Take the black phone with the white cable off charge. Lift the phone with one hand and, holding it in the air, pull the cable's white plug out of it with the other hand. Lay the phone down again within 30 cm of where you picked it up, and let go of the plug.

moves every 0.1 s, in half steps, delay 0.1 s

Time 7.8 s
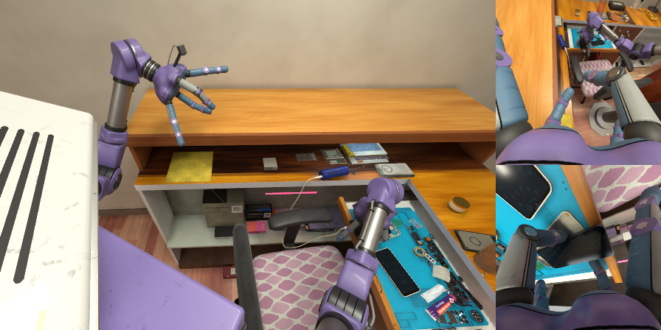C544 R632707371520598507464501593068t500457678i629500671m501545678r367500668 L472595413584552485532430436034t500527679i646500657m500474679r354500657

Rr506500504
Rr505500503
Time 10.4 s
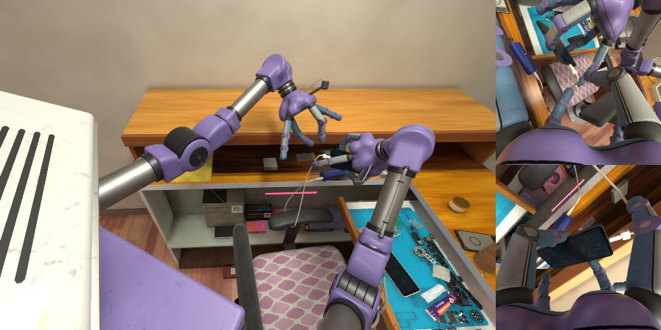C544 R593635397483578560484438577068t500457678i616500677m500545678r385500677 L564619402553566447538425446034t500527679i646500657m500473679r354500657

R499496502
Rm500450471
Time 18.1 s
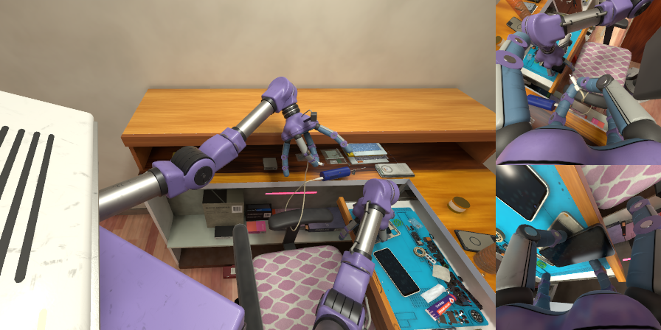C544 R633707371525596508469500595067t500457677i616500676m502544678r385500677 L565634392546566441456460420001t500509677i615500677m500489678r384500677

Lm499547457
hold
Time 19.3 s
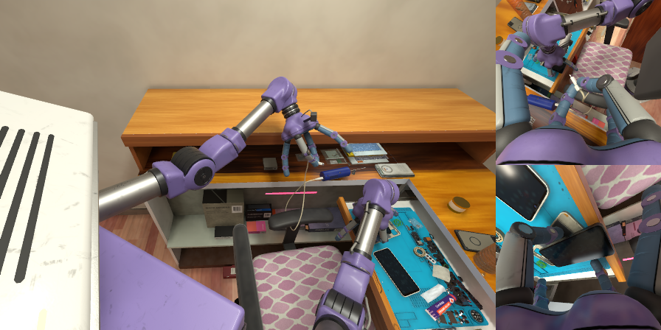C544 R633707371525596508469500595084t500448678i635500666m501552678r365500666 L565634392547566441455460420001t500509677i615500677m500489678r384500677

R500474500t500491500m500509500r494500495 Lt500501500m500499500
R500456500t500480500i504500497m500520500 Lt500503500m500496500
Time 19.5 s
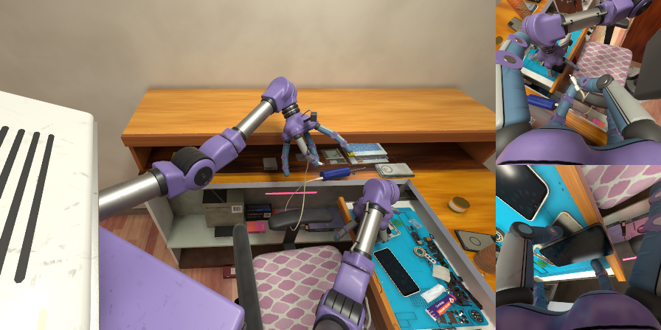C544 R633705371525596508469500595088t500446679i643500660m500554679r357500660 L565634392547566441455460420003t500511678i615500677m500488679r384500677

R498440499t500471500m500530500 Lt500506499i504500498m500493499r496500498
R498422499t500469500i501500499m500536500r499500499 Lt500522501i515500493m500480499r484500492
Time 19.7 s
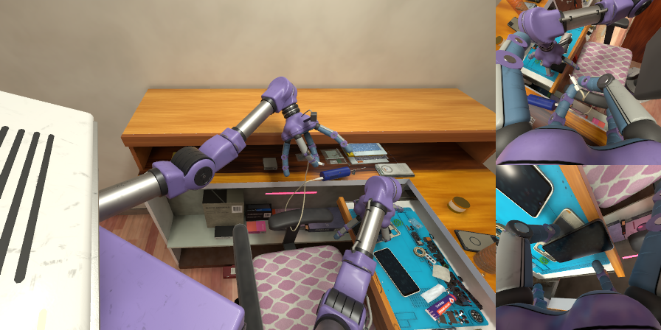C544 R632702371525596508469500595104t500437679i645500658m500561679r355500658 L565634392547566441455460420006t500512678i615500677m500486679r384500677

R496412499t500463499m500537499 L499494502t500527500i523500487m500470499r483500491
R496412499t500478501m500526499 L494478505t500535501i519500488m500464501r484500490
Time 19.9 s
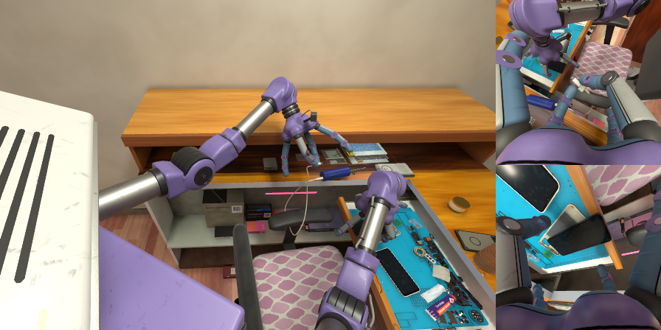C544 R632691371526596508469500595160t500411679i645500658m500590680r354500658 L565634392547566441455460420031t500526678i625500672m500475678r374500672

R497422498t500489500 L489458512t500535501i514500490m500463501r487500490
R498436499t500494499 L486438517t500538501i510500493m500463501r488500490
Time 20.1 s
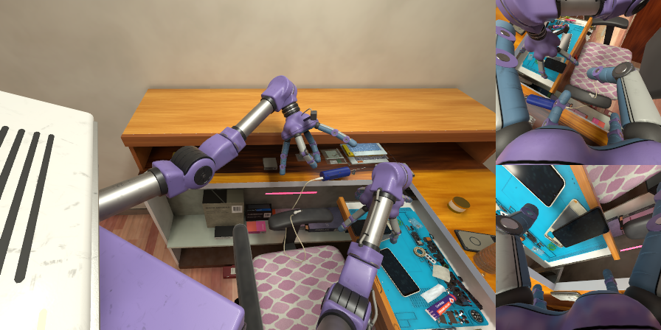C544 R632684371526596508469500595192t500394679i645500658m500606679r354500657 L564632392547566441456460420064t500542678i635500666m500458678r367500668

R500456500t500495499 L485428521t500538500i507500495m500462500
R500478500t500498499 L487434518t500536500m500462500r495500496
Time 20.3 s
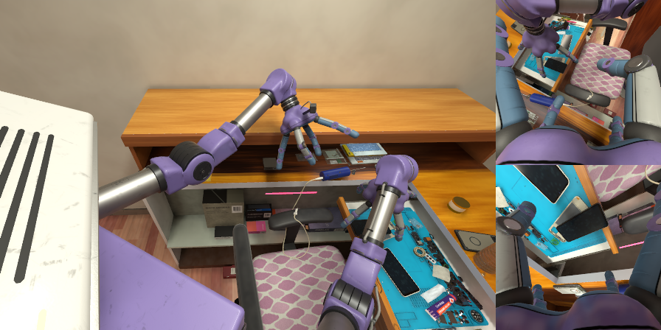C544 R631677371526596508469500595195t500392679i645500658m500610679r354500657 L563626394547566441456460420111t500566679i642500661m500435679r359500662

Rt500501500 L489454512t500531499i501500499m500467499
L494478505t500517500
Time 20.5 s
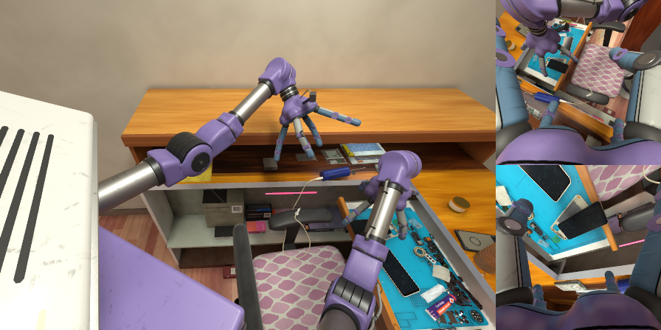C544 R631674371525596508469500595195t500389679i645500658m500610679r354500657 L561618396547566441456460420161t500591680i646500658m500410680r355500658

Lt500508499i502500498
hold
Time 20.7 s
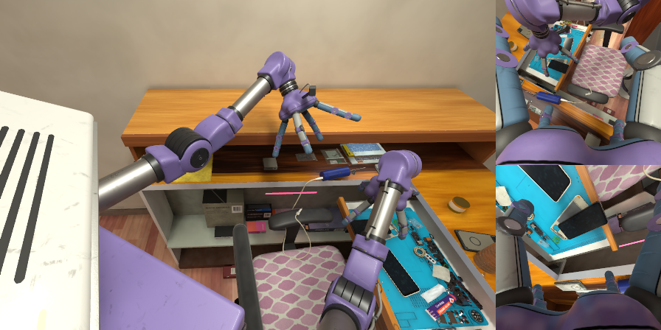C544 R631675371525596508469500595195t500390679i645500658m500610679r354500657 L561615397547566441456460420195t500608679i644500659m500392679r354500657

hold
hold
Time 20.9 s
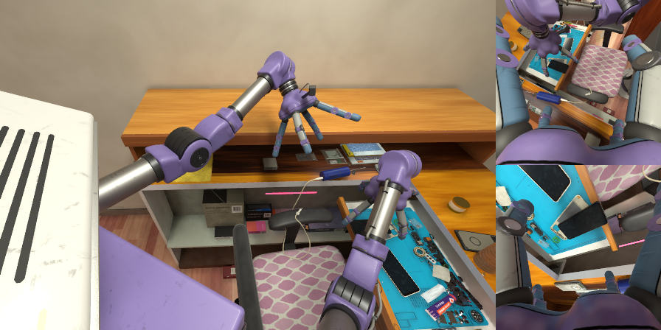C544 R631675371525596508469500595195t500390679i645500658m500610679r354500657 L561615397547566441456460420195t500609679i644500660m500390679r354500658

hold
hold
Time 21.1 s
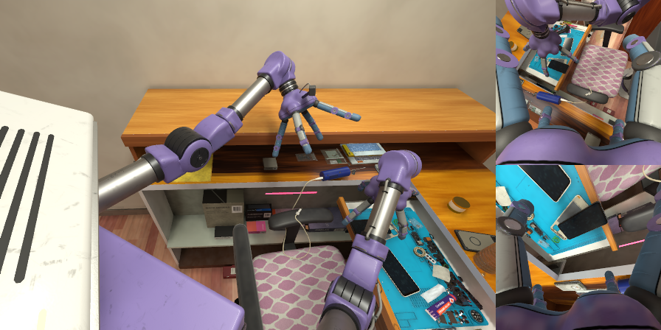C544 R631675371525596508469500595195t500390679i645500658m500610679r354500657 L561615397547566441456460420195t500610679i644500660m500390679r354500658

hold
hold
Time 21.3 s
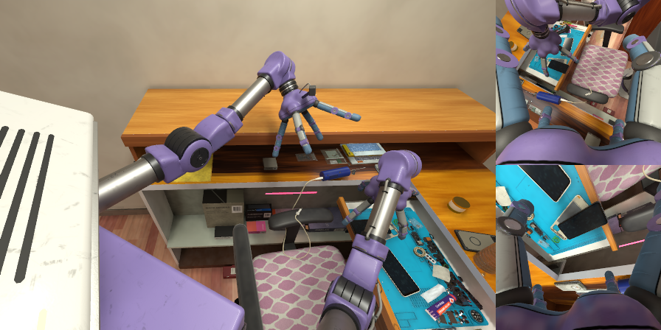C544 R631675371525596508469500595195t500390679i645500658m500610679r354500657 L561615397547566441455460420195t500610679i644500660m500390679r354500658

hold
hold
